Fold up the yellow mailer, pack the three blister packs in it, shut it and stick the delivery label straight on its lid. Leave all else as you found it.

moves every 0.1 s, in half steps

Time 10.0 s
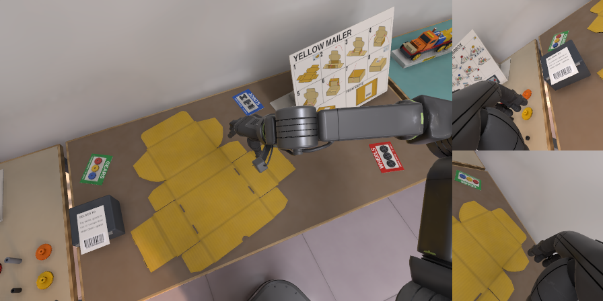C562 R504633324500600500431500572081t513490603i518589604m503590605r489590602l476588586e597592308 L413645231500600500569500428081t513510603i518411604m503410605r489410602l476412586e427604138

R502498498 L502498498
R502494498 L502494498
R502484498e498486500 L502484498e500486502
R502468498e498470500 L500470498e500470502
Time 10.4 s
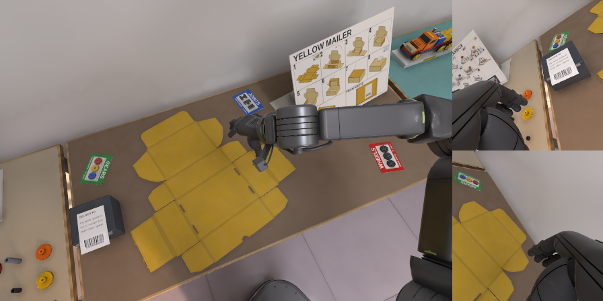C562 R504631324500600500431500572081t513490603i518589604m503590605r489590602l476588586e597591307 L413643231500600500569500428081t513510603i518411604m503410605r489410602l476412586e427604138

R502452498e498456500 L500452498e500456502
R502442498e498450500 L502442498e500452504
R500444498e496450502 L502442498e500452504
R500448500e498450502 L502448500e500450504
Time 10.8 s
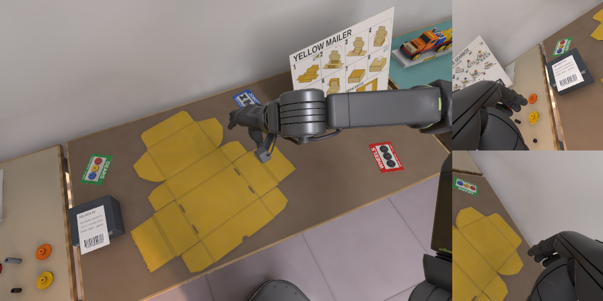C562 R504622324500600500431500572081t513490603i518589604m503590605r489590602l476588586e597583307 L413634231500600500569500428081t513510603i518411604m503410605r489410602l476412586e427596138

R500452500e498452502 L502452500e500450502
R502452498e498452500 L502452500e500452502
R502454498e498456500 L502454498e500456502
R502456498e498458502 L502456498e500458502
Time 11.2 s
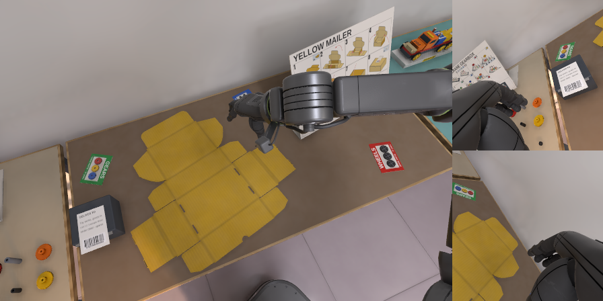C562 R504613324500600500431500572081t513490603i518589604m503590605r489590602l476588586e597574307 L413626231500600500569500428081t513510603i518411604m503410605r489410602l476412586e427587138

R502454498e498456502 L502454498e500456502
R502454498e498454502 L500454498e500454502
R502454498e498452500 L500452498e500452502
R502456498e498454502 L502456498e500454502
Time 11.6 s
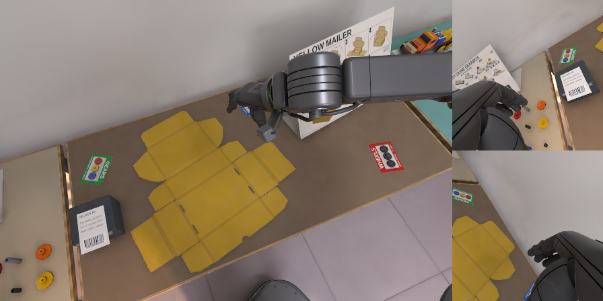C562 R504605325500600500431500572081t513490603i518589604m503590605r489590602l476588586e597566307 L413617231500600500569500428081t513510603i518411604m503410605r489410602l476412586e427579138

R502462498e498454502 L502462498e500454502
R502474498e498466502 L502474498e498466502
hold
hold
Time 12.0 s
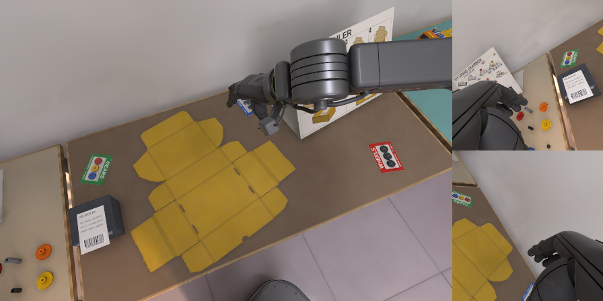C562 R504601324500600500431500572081t513490603i518589604m503590605r489590602l476588586e597560308 L413614231500600500569500428081t513510603i518411604m503410605r489410602l476412586e427573138

hold
hold
hold
B503497497
B510487489
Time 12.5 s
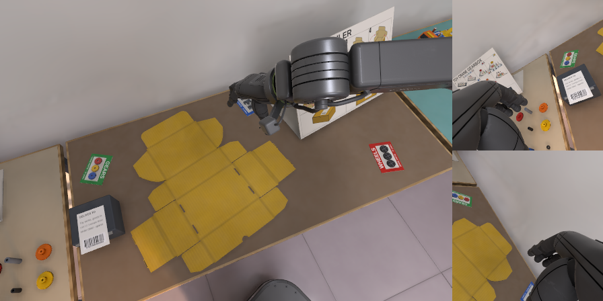C562 R505601325500600500431500573081t513490603i518589604m503590605r489590602l476588586e597560308 L413613233500600500569500427081t513510603i518411604m503410605r489410602l476412586e426573139

B520475478
B528464469
B532460465
B530461466
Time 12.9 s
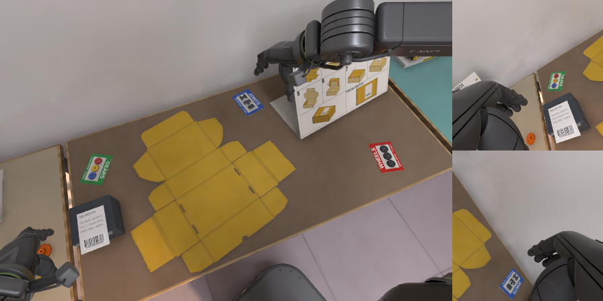C562 R521602350500600499438501579081t513490603i518589604m503590605r489590602l476588586e610560320 L421614266500600499562500421081t513510603i518411604m503410605r489410602l476412586e425573167

B524468472
B515480483
hold
hold
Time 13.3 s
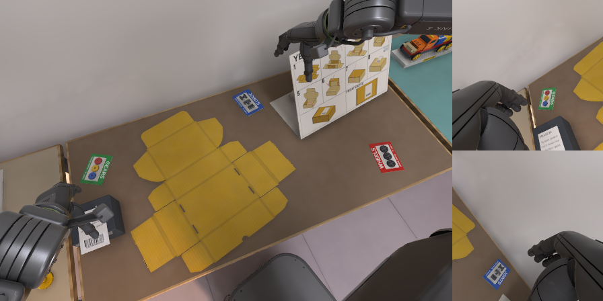C562 R530601359500600500442500581081t513490603i518589604m503590605r489590602l476588586e619560328 L427613279500600500558500419081t513510603i518411604m503410605r489410602l476412586e427573184

hold
hold
hold
hold
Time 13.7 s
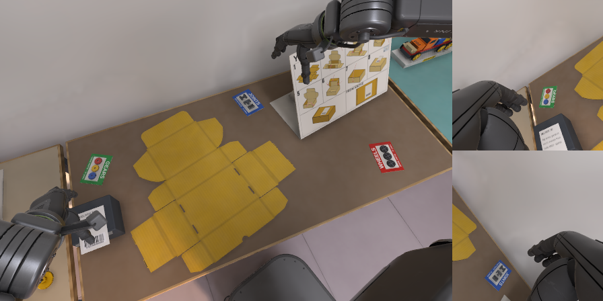C562 R529601358500600500442500581081t513490603i518589604m503590605r489590602l476588586e618560328 L426614279500600500558500419081t513510603i518411604m503410605r489410602l476412586e426573184

hold
hold
hold
hold
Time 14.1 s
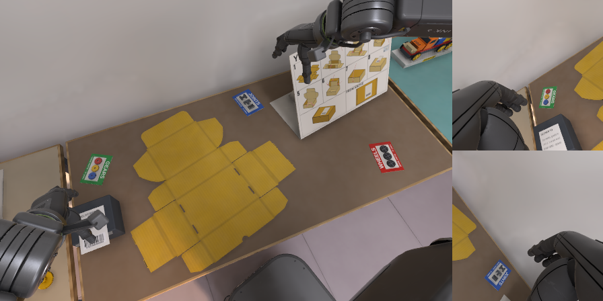C562 R529601358500600500442500581081t513490603i518589604m503590605r489590602l476588586e619560328 L426613278500600500558500419081t513510603i518411604m503410605r489410602l476412586e426573184

hold
hold
hold
Li499500500m500511500r500504501
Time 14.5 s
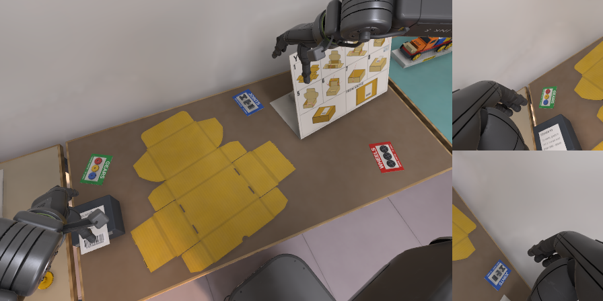C562 R529601358500600500442500581081t513490603i518589604m503590605r489590602l476588586e619560328 L426613279500600500558500419081t513510603i518411604m503411605r489410602l476412586e426573184

Li497500500m500533492r500524499l501513505
Li496500500m501548473r501551481l504539502
Li496500500m502541461r502551460l506554482
Lm502522465r502531456l505542462
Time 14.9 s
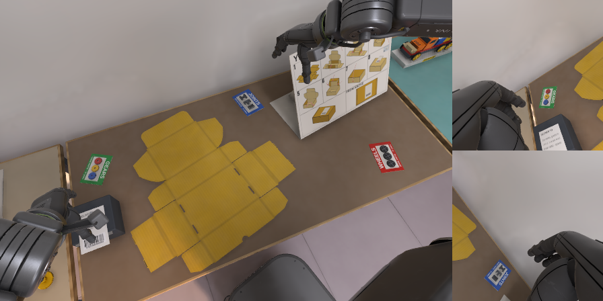C562 R529601358500600500442500581081t513490603i518589604m503590605r489590602l476588586e619560328 L426613278500600500558500419062t513510603i514411604m505461575r491464576l481459581e426573184

Lr502509470l503518463
Lm500501493
Lr500500496l500499495
Ll500500498
R497506492494500503500
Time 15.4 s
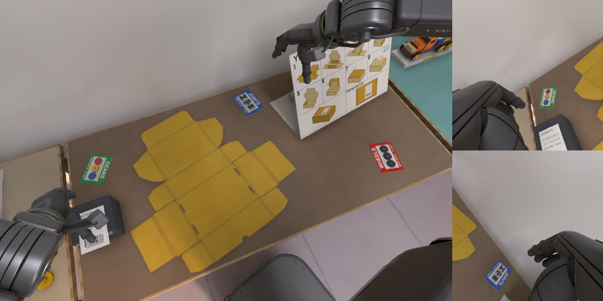C562 R529601358500600500442500581081t513490603i518589604m503590605r489590602l476588586e619560328 L426613278500600500558500419060t513511603i513412604m505464563r491466556l482467552e426573184

R488516481483502510500
R476530463468504518500
R462542447450508528500
R452548430431512538500
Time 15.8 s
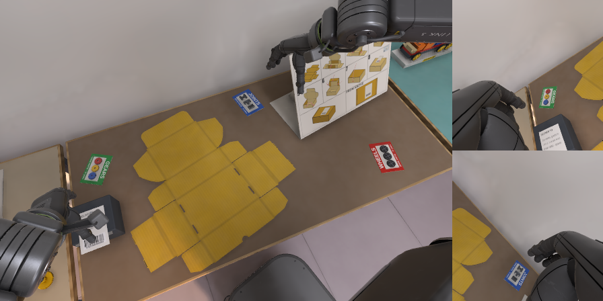C562 R525606352491598483443509582081t513490603i518589604m503590605r489590602l476588586e618562329 L426613278500600500558500419060t513511603i513412604m505464563r491466555l482467551e426573184

R441544419414522546500
R435536416397534552500
R430520423381548555500
R432506448367564557500
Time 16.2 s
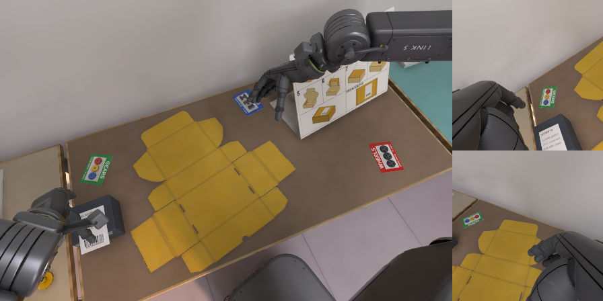C562 R512612336458566438450540577081t513490603i518589604m503590605r489590602l476588586e618571331 L426613278500600500558500419060t513511603i513412604m505464563r491466555l482467551e426573184

R437498485353580555500e505564505
R452504533343598550500e508566501
R476528582336614541500e513566495
R510572626331628533500
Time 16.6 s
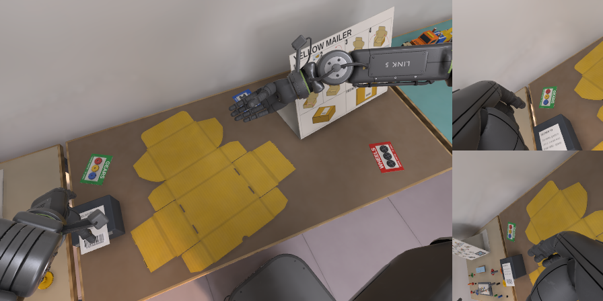C562 R501610339414486451464585539081t513490603i518589604m503590605r489590602l476588586e619582332 L426614278500600500558500419060t513511603i513412604m505464563r491466555l482467551e426573184

R551628651330642521500
R601688649332652509500
R647732620337656497500e525562477
R650728574345648496500e514562480
